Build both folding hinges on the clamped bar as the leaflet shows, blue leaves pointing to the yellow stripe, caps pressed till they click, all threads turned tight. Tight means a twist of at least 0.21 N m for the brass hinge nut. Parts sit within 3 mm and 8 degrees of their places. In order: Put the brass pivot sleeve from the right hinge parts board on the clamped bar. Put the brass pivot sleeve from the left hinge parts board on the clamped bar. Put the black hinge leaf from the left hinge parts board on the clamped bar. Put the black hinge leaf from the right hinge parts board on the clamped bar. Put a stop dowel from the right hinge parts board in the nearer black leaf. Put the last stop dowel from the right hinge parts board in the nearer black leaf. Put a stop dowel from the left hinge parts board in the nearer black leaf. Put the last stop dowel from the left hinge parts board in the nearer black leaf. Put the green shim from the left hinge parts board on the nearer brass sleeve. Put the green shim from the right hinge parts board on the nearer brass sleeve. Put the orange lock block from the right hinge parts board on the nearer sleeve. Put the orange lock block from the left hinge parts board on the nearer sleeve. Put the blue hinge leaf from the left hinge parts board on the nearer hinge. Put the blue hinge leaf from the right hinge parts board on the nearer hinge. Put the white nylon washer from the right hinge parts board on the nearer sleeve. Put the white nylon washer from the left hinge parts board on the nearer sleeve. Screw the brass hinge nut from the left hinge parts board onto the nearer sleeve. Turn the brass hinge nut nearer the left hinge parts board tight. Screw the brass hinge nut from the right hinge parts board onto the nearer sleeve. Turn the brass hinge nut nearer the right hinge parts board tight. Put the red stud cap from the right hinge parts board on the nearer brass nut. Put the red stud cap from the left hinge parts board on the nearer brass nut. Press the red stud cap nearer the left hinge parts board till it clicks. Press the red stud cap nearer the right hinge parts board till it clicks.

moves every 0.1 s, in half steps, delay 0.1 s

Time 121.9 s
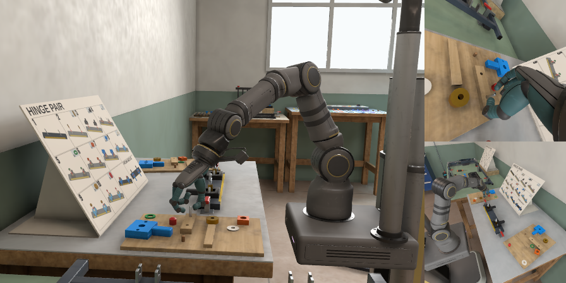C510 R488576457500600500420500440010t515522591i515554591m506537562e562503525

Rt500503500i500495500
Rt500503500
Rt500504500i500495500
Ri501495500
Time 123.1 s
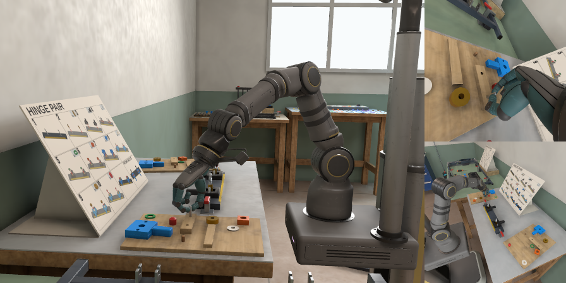C510 R488576457500600500420500440000t514529590i516544591m506537560e562503525

R500482502t501504499
R500476502m500500497
R500470502500502500500
R501458506500510500500i500496498m500500497
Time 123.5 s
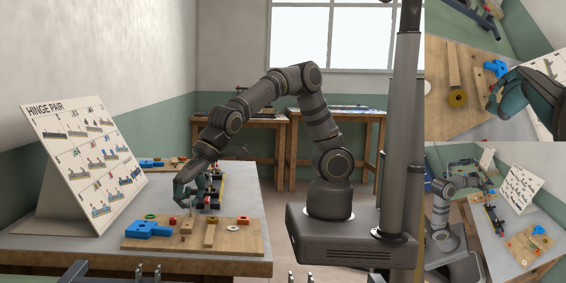C510 R488573457500600500420500440000t515529590i517544592m506537557e562503526

R504448518500520500500
R511438547498536502500
R518434578498548502500
R522444606499554504500
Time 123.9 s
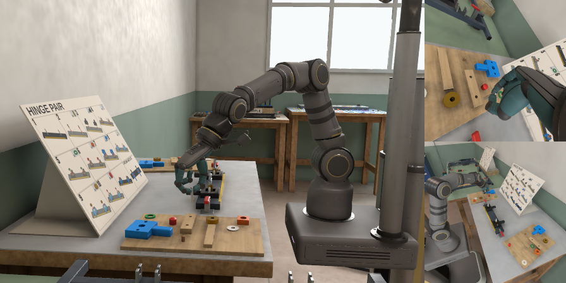C510 R489565461499600500413499451000t515529590i516544592m506537555e567501526

R528456621501558504500
R527470627501558504500
R528478631501558504500
R528488631500558502500
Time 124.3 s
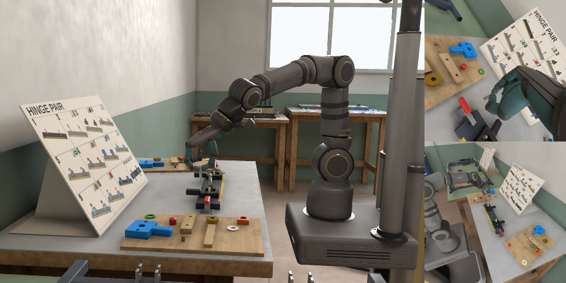C510 R493558480496600500402496482000t515529590i516544592m506537555e585497527

R530496631500558502500
R527508617502554502500
R522522597502546502500
R512538563502530502500
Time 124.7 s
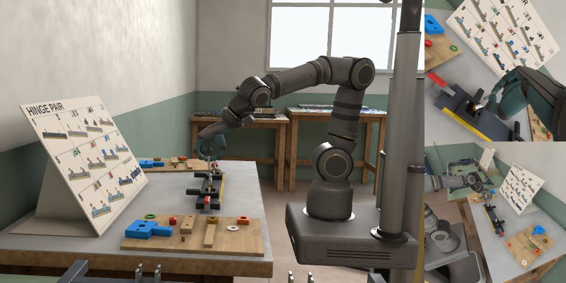C510 R498557501495600501401495514000t515529590i516544592m506537555e598498527

R505550532
R500554510
R498550502
R498538502
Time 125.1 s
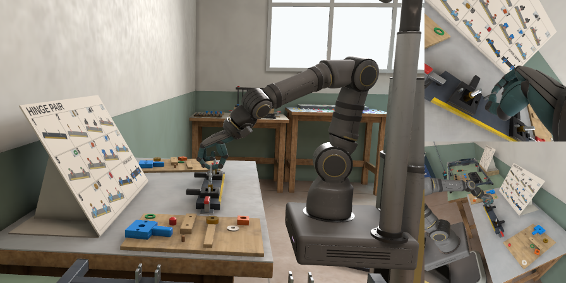C510 R500565506494600503403494523000t515529590i516544592m506537555e600498526

R500526500
R500516502
hold
hold
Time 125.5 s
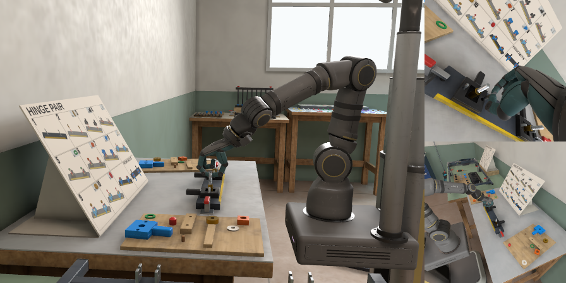C510 R500569506494600503403494523000t515529590i516544592m506537555e599498525

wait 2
R498500500498500500500
R498502502495500503500
R498504502493500504500
R498504502
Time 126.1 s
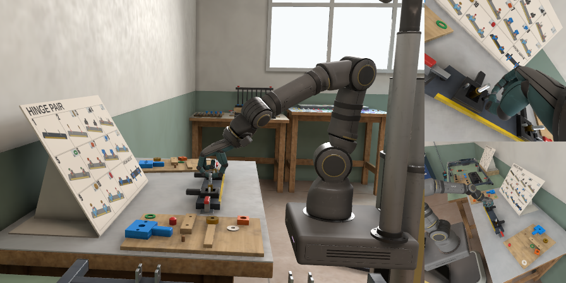C510 R500570506494600502403494523000t515529590i516544592m506537555e599498525

R498504502
R498504502
R500506502
R500506500
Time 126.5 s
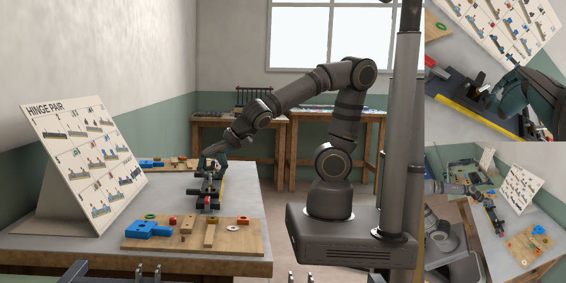C510 R500571506493600500403493523000t515529590i516544592m506537555e599498525

R500508500
R498508500
R498510502
R498510502
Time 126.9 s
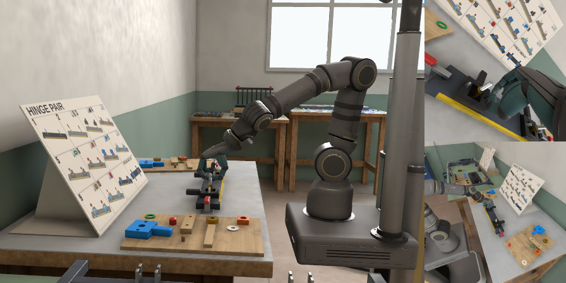C510 R500572506493600500403493523000t515529590i516544592m506537555e599498525

R498512502
R498514502
R498516502
R500516500
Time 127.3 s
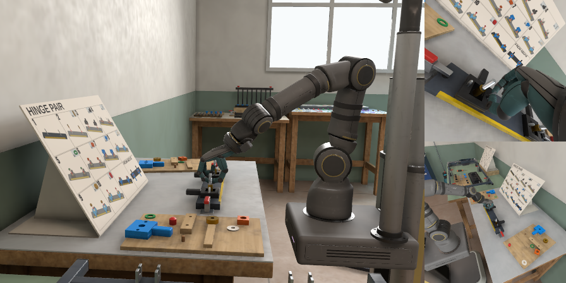C510 R500574506493600500403493523000t515529590i516544592m506537555e598498525

R500512500
R500508500
hold
hold
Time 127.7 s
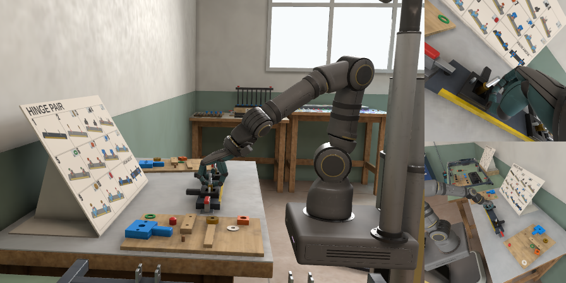C510 R500576506493600500403493523000t515529590i516544592m506537555e597498525

hold
R498500502t501503500
R498502502t500501500i500498499
Rt500500499i500501500
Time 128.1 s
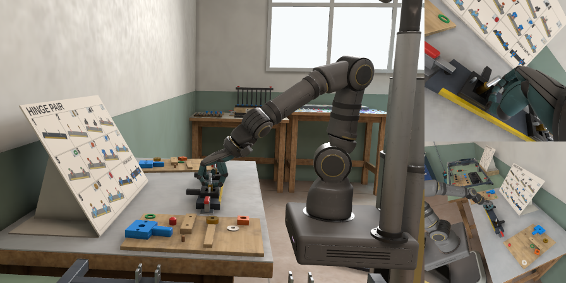C510 R500576506493600500403493523000t515529591i516544592m506537555e597498525

R498498502t500499499
R498486500t500498500i500502500
R498468500t500497500i500502500
R500442500t500495500i499505500
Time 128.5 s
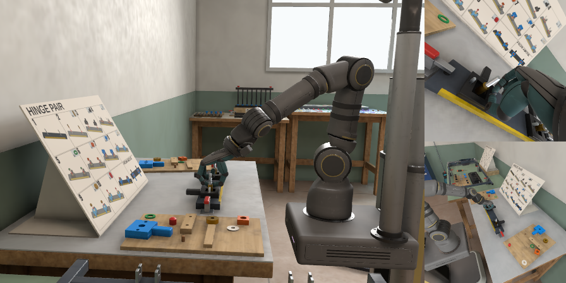C510 R500575506493600500403493523001t515527590i516545592m506537555e597498525

R498424498t499491500i498512500m500499504
R483428481t499489500i498514500m500500505
R464446457498500498500t499493501m500499506
R438472426495500497500t500498500m499500504
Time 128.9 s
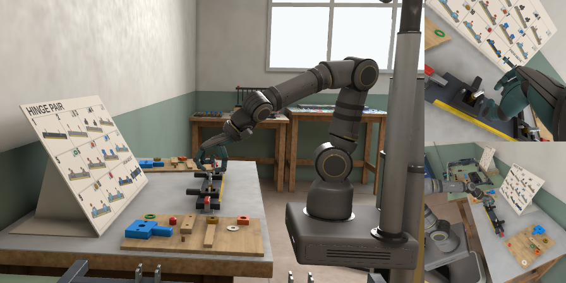C510 R499564505493600499403493523016t514518590i514557592m506536558e600498526

R418490402493500497500m499500503
R406504386493500497500i500501500
R402512379493500497500
R402522377491500498500
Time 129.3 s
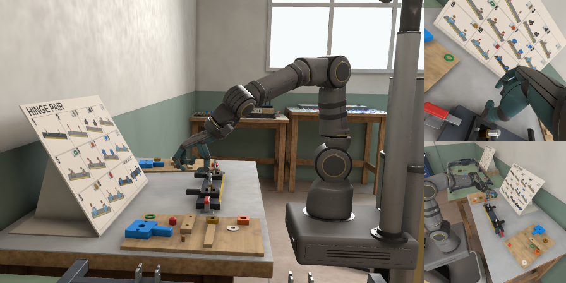C510 R486562489495600497403496523018t514518590i514561592m505536562e582497527

R405534382491500498500
R415546396491500498500
R431556415
R452558441496500499500
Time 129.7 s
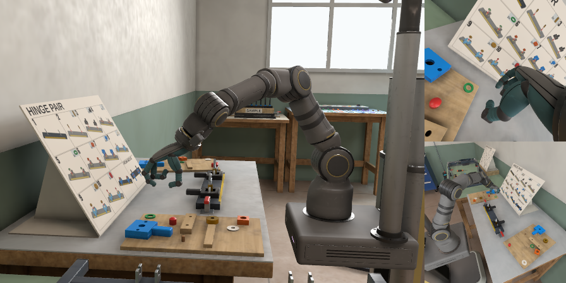C510 R470568470497600493403499524018t514518590i514561592m505536562e555506525

R471554464
R486540483
R495526495498500500500
R498514500
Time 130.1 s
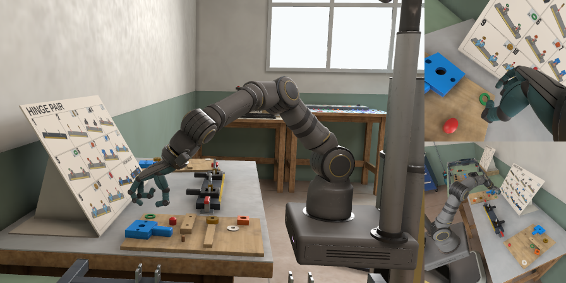C510 R465576463498600491403500524018t514518590i514561592m505536562e546514520

R500506502
hold
hold
hold
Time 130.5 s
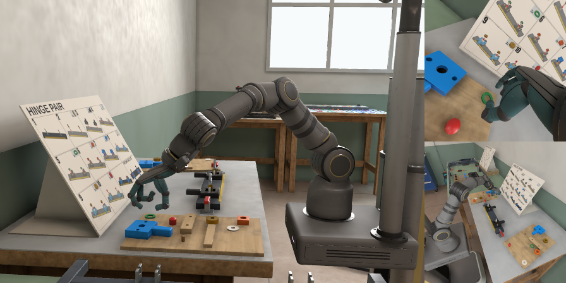C510 R465578463498600491403500524018t514518590i514561592m505536562e546514520

hold
R500510502
R502522502
R502528502498498500500e493506506
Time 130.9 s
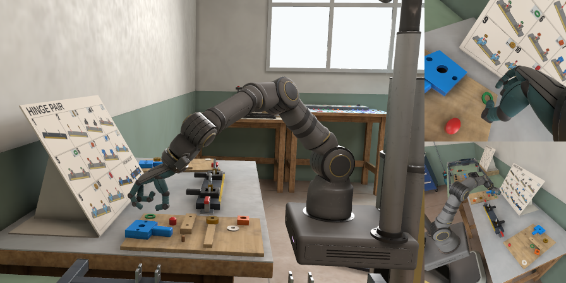C510 R465578463497600491403500524018t514518590i514561592m505536562e546514520

R502524502
R501514504
R500506502500500500500
hold
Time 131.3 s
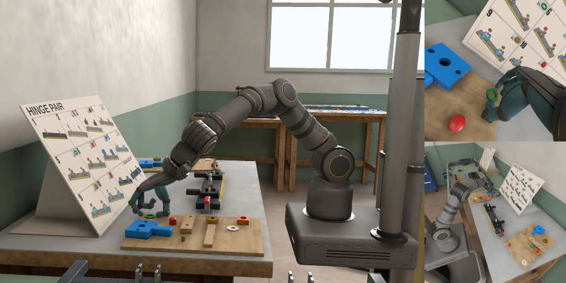C510 R466582463497599490403500523018t514518590i514561592m505536562e545515520

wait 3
Rt500502500i500498500
Rt500505500i500495500
hold
Ri500495500
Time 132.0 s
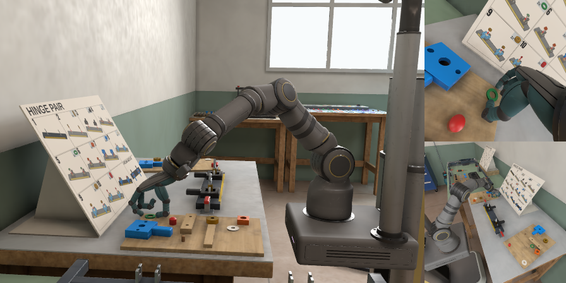C510 R466582464497600491403500524016t514519590i514559591m505536562e545515520

Ri501495500
hold
Ri500499500
Ri500499499
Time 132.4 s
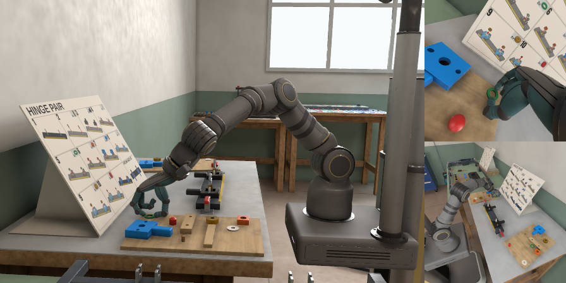C510 R466582464497600491403500524011t514522590i515555591m505536562e545515520

R500500500t500502499i500498499m501500497
R500494500
R500484502t501503499i501496499
R503466505m500500497
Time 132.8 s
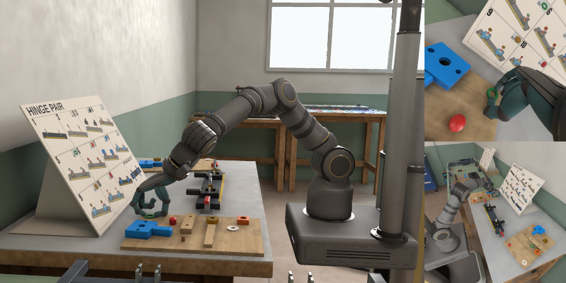C510 R466582463497600491403500524010t514523590i515554591m505536560e545515520

R509444512i501496499
R528424535t500503499i500496499m500500497
R553414560m500500497
R577420585
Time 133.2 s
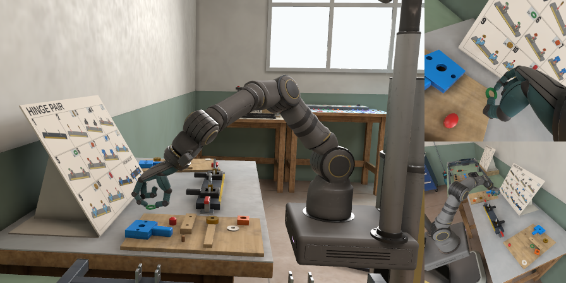C510 R467575465497600490403500524009t514523590i515554592m506536557e548512522

R591436602
R597456611
R600472615
R594484606
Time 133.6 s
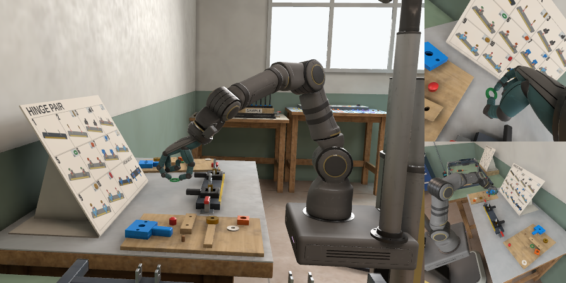C510 R481563480497599490403499523009t514523590i515554592m506536555e569500529

R583494596
R564502576
R548508557
R529512536
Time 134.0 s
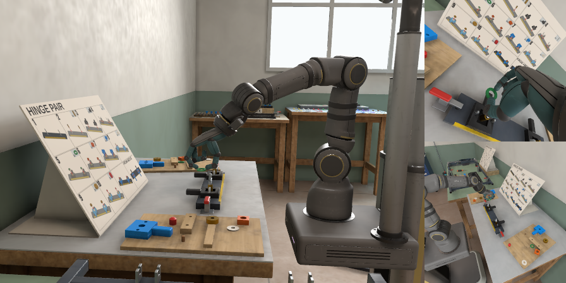C510 R495561496497599490403499523009t514523590i515554592m506536555e594498524

R517514521t500502499m500501500
Rt500501499i501497499
Rm500500501
Rm500500502
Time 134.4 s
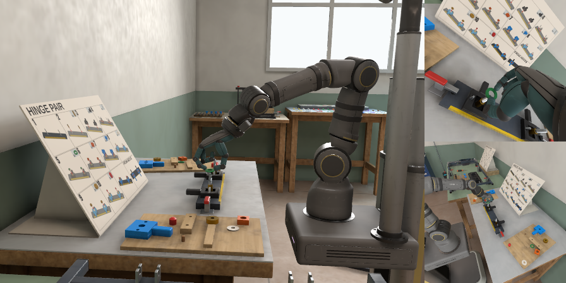C510 R500563500497599490403500524010t514523590i515554592m506537555e600498524

hold
R498500502
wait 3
R499502504
R501502506
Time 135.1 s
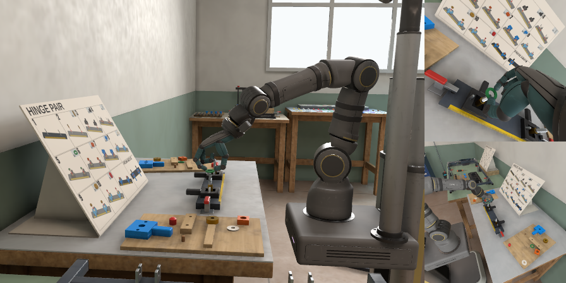C510 R500564500497600490403500524010t514523590i515554592m506537556e600498524

R501506506
R501510504
R498512502
R498514502
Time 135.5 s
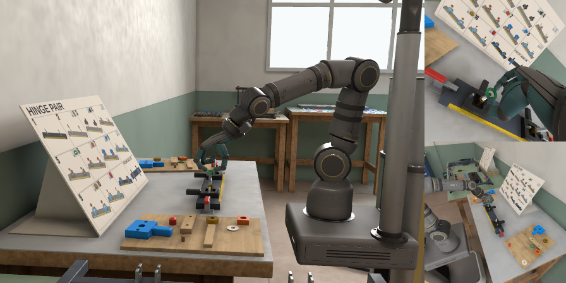C510 R500564501497600490403500524010t514523590i515554592m506537556e600498524

R498514502
R500516502
R500516500
R500514500
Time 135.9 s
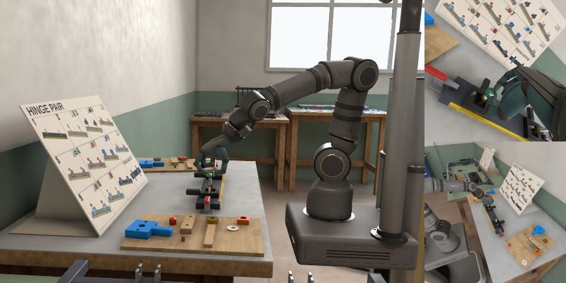C510 R500567501497600491403500523010t514523590i515554592m506537556e599498524

R498514500
R498514502
R498514502
R498514502
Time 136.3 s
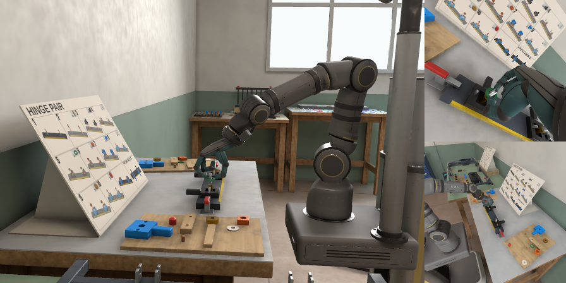C510 R500569501497600490403500523010t514523590i515554592m506537556e599498524

R498514502
R498514500
R498516500
R498516500
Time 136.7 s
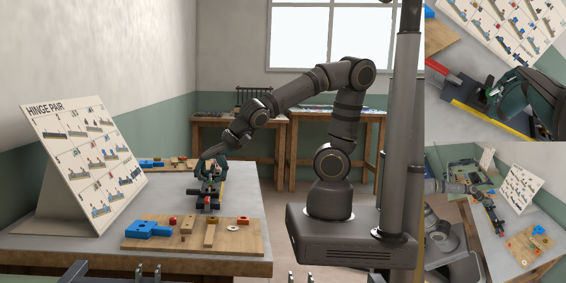C510 R500572501497600490403500523010t514523590i515554592m506537556e598498524

R498516502
R498514502
R500514502
R500512502
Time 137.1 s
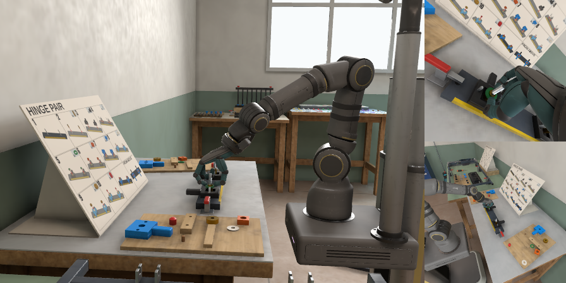C510 R500574501497600490403500524010t514523590i515554592m506537556e596498523

hold
R498504500
hold
hold
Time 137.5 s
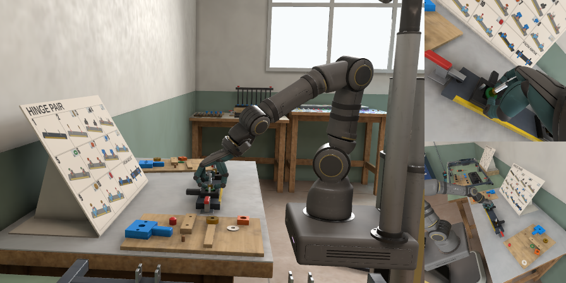C510 R500576501497600490403500524010t514523590i515554592m506537556e596498523

hold
R498500502i500498499
R498502502t500501500i500499500
Rt500499500i500501500
R500500502t500498500i500502500
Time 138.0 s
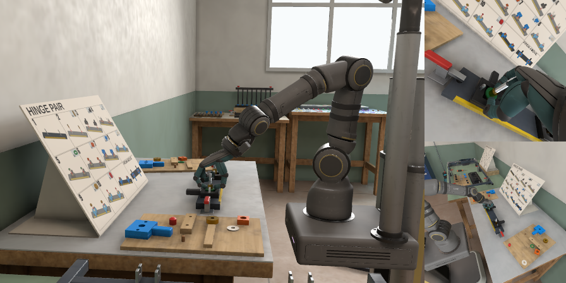C510 R500576501497600490403500524010t514523590i515554592m506537556e595498523

R500486500t500497500i500503500
R500468500t499493500i499508500m500500502
R498440500t497489500i498512499m500499504
R497422507t498488501i498513500m500500504
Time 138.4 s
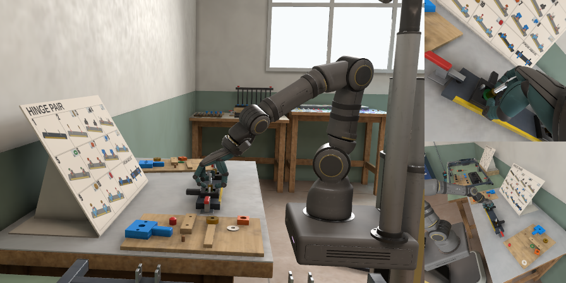C510 R500575501497600490403500524014t514520590i515557592m506537557e596498523

R492428528500506500500t499492501m500500504
R484448557500514500500
R473470596500524500500
R465484625500530500500
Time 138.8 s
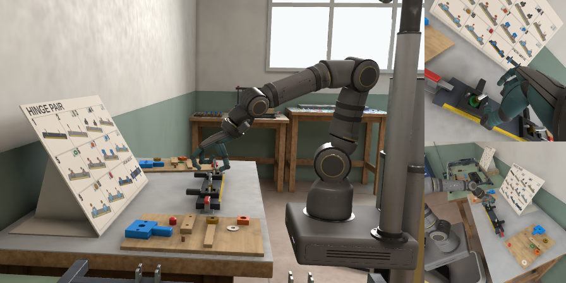C510 R499563504497600491403500526032t512509591i513570592m506537562e600498524

R461494644500534500500
R460500649500534500500
R459502651500534500500
R459504651500534500500
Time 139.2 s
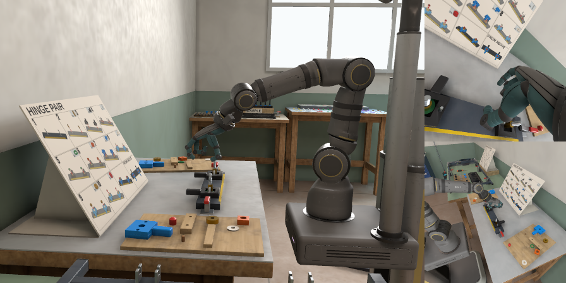C510 R493562526496599491410500543032t512509591i513570592m506537562e597498525

R459506651500536500500
R459508651502536500500
R459510651502536500500
R459512651502534500500
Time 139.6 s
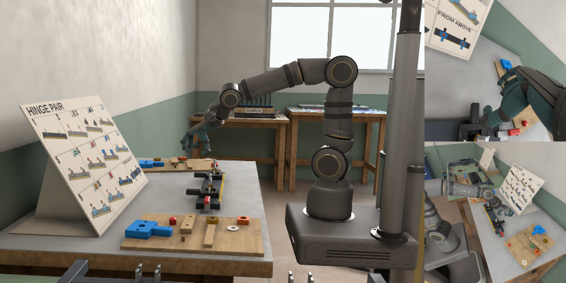C510 R487562551494599491420500560032t512509591i513570592m506537562e587497530

R461516651500534502500
R460520649500534502500
R460524649500534502500
R459530645502534500500
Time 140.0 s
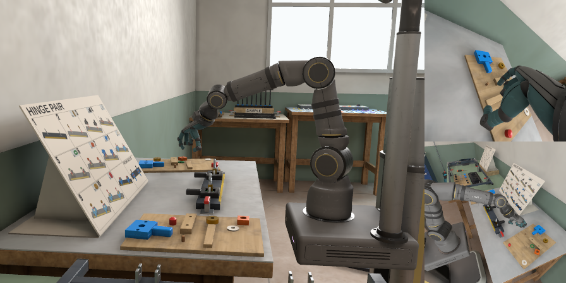C510 R480565576493599493433501575032t512509591i513570592m506537562e575499538

R464536631502532500500
R470542610502528500500
R477544577502522502500
R485542551500516502500e466524530
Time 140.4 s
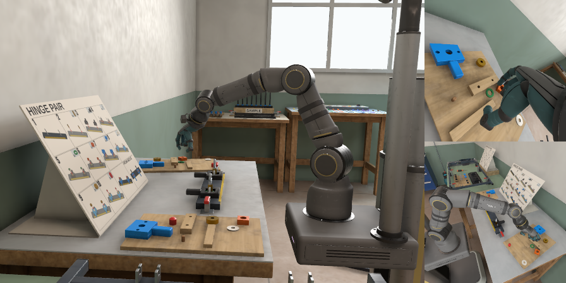C510 R474570598492600494448501586032t512509591i513570592m506537562e563504548

R491534525500510502500
R494524512500506502500
hold
R500506500
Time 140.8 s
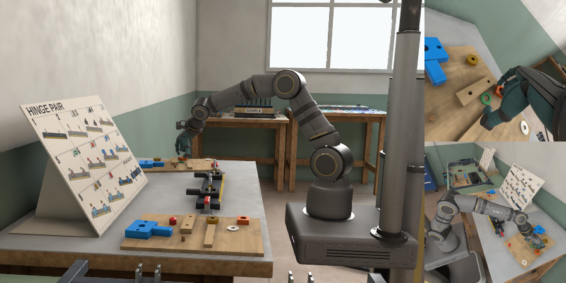C510 R472576605491599495455500589032t512509591i513570592m506537562e559508552

hold
hold
hold
R500512500t500502499i500497499
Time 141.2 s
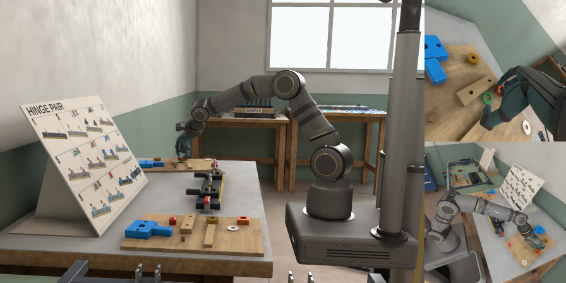C510 R472577605491599496455500590032t512509591i513570592m506537562e558508552

R500524502t501504499i501495499
R502530502t501504499
R500524500t501505500i501495500
R500514500t500505500i500495500
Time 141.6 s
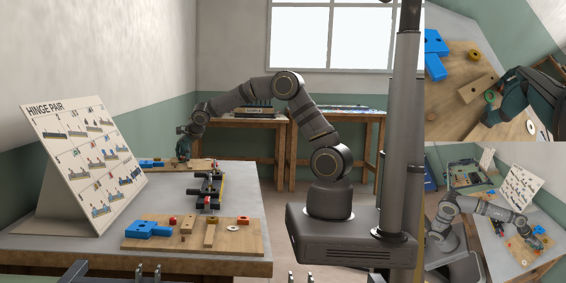C510 R473581605491599496455500590027t513512590i514566591m506537562e558508552

Rt500504500i500495500
R500508500500500498500i500495500
Ri500495500
Rt499502500i501496500
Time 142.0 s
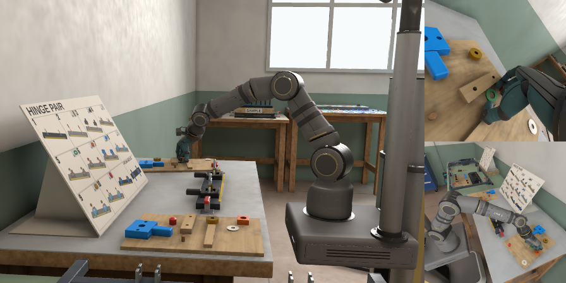C510 R473581605491599495456500590020t515515590i514560591m506537562e557509552

Rt499503500i501495500
Rt499505500i500496500
Rt499505500i500496500
Rt499505500i500496500
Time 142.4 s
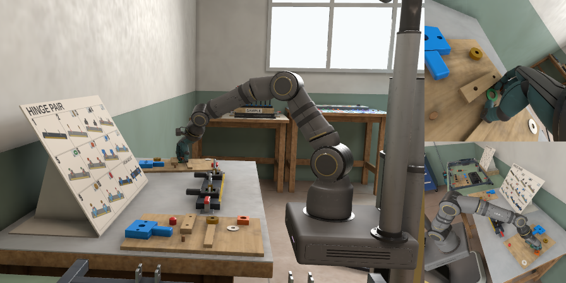C510 R473581605491600495456501590016t515518590i515555591m506537562e557509552

Rt499505500i500496500
Rt499505500i500496501
R500502502t499505500i500496501
R500496502t499505500i500496501
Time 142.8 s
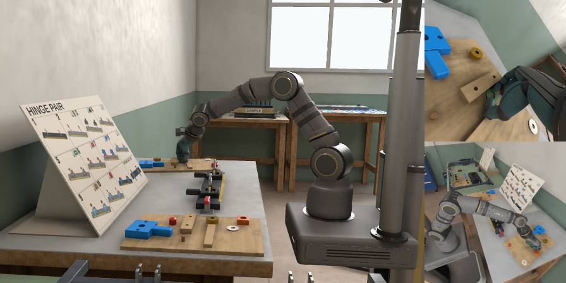C510 R472582605491600495456500590009t515522591i515550591m506537562e557509552

R502488500t499500499i500495500
R503466495500498500500i501495500
R509444484500494500500i501495500
R524426451500488500500t500503500i500499499
